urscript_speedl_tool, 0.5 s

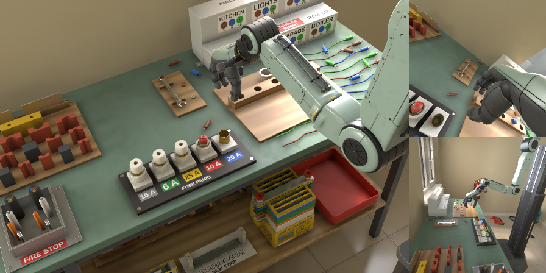R 11 827 988, 0 100 -1, -46 1 89, 48, tips 19 22 148, 31 89 150, 8 90 150, -13 48 79. Base. Camera 975, -4 71 70, 100 6 0

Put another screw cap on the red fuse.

speedl(in_tool([-0.251, 0.138, 0.000, 0.00, -0.01, -0.02]), a=5)
rq_move(149)
set_thumb([0.000, 0.000, 0.000])
set_index([0.000, 0.000, 0.000])
set_middle([0.000, 0.000, 0.000])
set_ring([0.000, 0.000, 0.000])
set_base([0.000, 0.000, 0.000])
